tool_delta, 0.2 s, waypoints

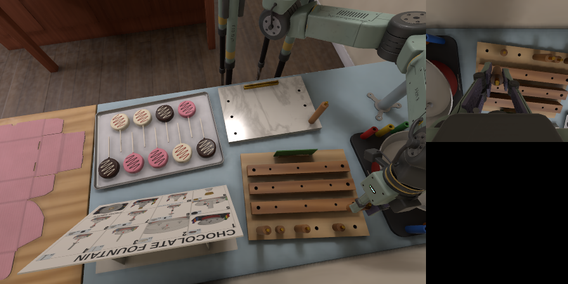R 351 548 59, 4 98 -22, -99 1 -15, 20. Base. Camera 694, -3 92 40, 100 4 0

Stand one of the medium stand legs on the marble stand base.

R450537477499499500480 B500500500
